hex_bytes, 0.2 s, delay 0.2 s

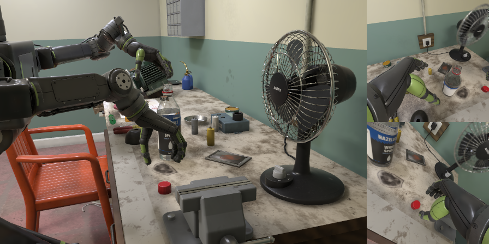R -64 312 764, 0 100 0, 93 0 36, 54, tips 15 13 125, 21 80 125, 4 82 126, -12 81 122, -27 83 109. L -107 149 1112, 20 83 -51, -96 8 -26, 96, tips 15 10 124, 21 -103 125, 4 -104 126, -13 -105 122, -28 -103 103. Camera 409, -1 28 96, 100 3 0

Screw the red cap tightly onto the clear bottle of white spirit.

7FE80785D80080080074F7FB79081180083980580080C8048008008008008008007717FC92984C9D37EC000800800800800800800800800800800800800800800800
